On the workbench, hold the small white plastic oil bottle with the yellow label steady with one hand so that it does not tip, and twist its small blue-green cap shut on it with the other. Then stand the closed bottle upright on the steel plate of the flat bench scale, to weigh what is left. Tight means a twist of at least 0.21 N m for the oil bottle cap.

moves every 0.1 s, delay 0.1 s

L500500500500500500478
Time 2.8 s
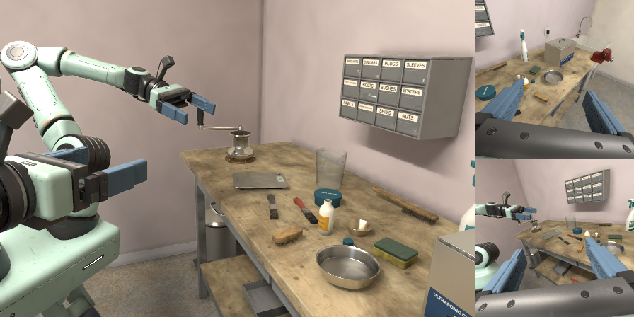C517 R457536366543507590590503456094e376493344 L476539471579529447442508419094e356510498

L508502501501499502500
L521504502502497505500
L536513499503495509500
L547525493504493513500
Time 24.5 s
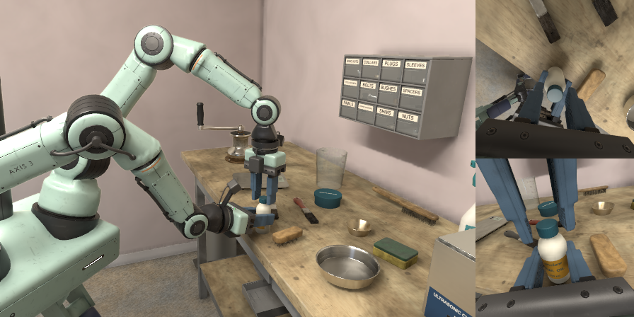C517 R519605465578524558560500420037e439532400 L516594463500600500581500441036e451500474

L500500500501434500500e499498491
L500500500500429500500
L500500500500426500500
L500500500500426500500
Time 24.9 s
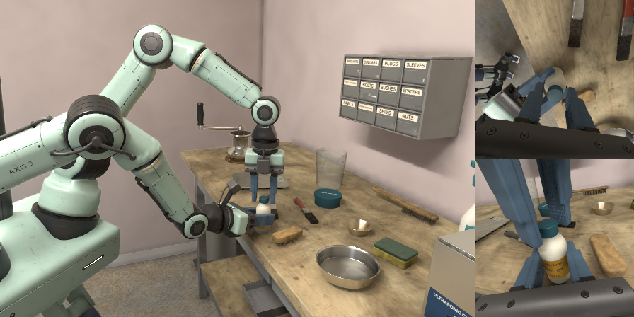C517 R519605465578524558560500420037e439532400 L516594463500600500600500504036e451499471

L500500500500426500500
L500500499500426500500
L500500500500426500500
L501501499500425500500
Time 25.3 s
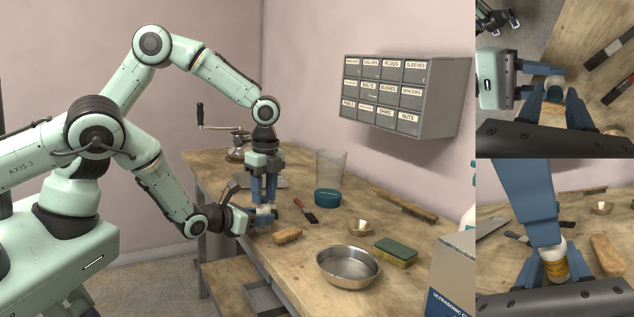C517 R519605465578524558560500420037e439532400 L516594463500600500568500574036e451499469

L501500500500425500500
L501500500501425500500
L500500500500426500500
L500500500500426500500
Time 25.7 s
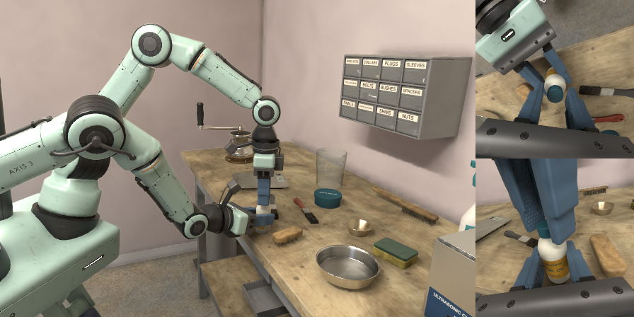C517 R519605465578524558560500420037e439532400 L516594463500600500494500600036e451499467

L500500500500426500500
L500500500500426500500e500499486
L500500500500425500500
L500500500500425500500
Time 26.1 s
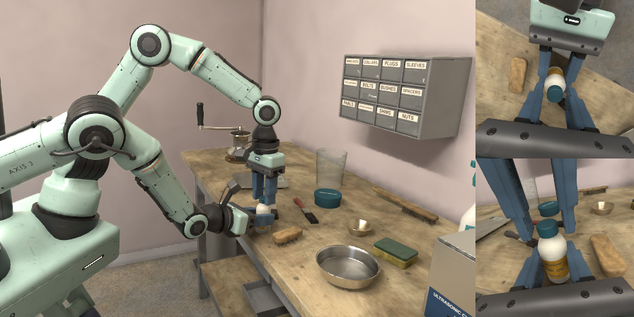C517 R519605465578524558560500420037e439532400 L516594463500600500425500566036e451499463

L500500500500425500500
L500500501500426500500
L500500501501426500500
L500500500501428500500
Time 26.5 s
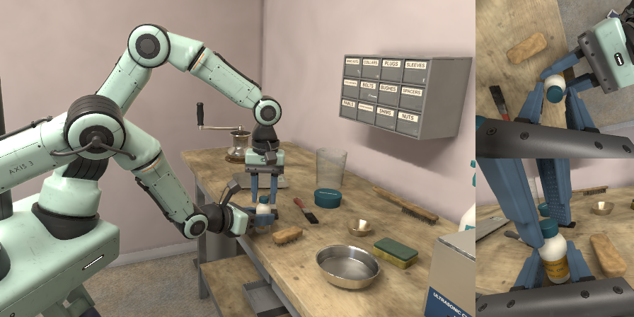C517 R519605465578524558560500420037e439532400 L516594463500600500400500492036e451499459

L500500500500436500500
L500500500500448500500
L500500500500466500500
hold
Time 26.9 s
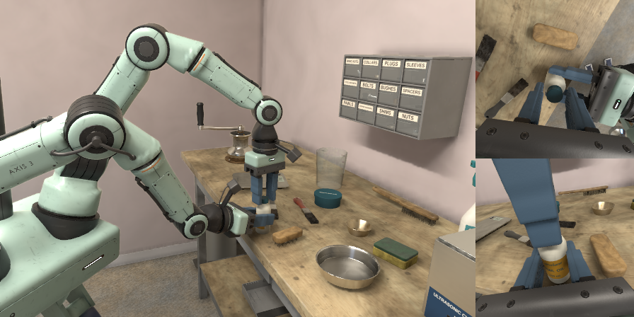C517 R519605465578524558560500420037e439532400 L516594463500600500427500432036e451499454

hold
L500500500500498500483
hold
hold
